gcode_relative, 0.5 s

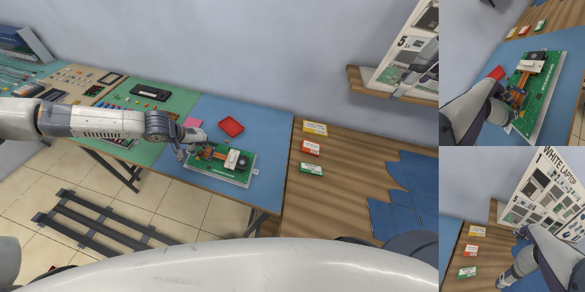R 411 -450 366, 0 0 -100, 62 -79 0, 96, tips 15 -12 123, 21 106 124, 4 106 125, -13 107 122, -28 104 102. L 475 40 60, 0 0 -100, -50 87 0, 4, tips 15 -33 124, 16 -60 126, 7 -44 64, -10 -42 57, -22 -41 52. Base. Head -5 54. Camera 123 -7 574, 59 -5 -81, -9 -100 0

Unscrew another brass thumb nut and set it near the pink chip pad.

T2 G91 G1 X0.6 Y-0.1 Z0.0 A0.1 B0.1 C50.6 S0.0
T2 M100 (thumb) 0.0 -5.6 -1.7
T2 M100 (index) 1.2 4.6 -2.0
T2 M100 (middle) 0.1 -1.0 -1.3
T2 M100 (ring) 0.1 0.1 -0.4
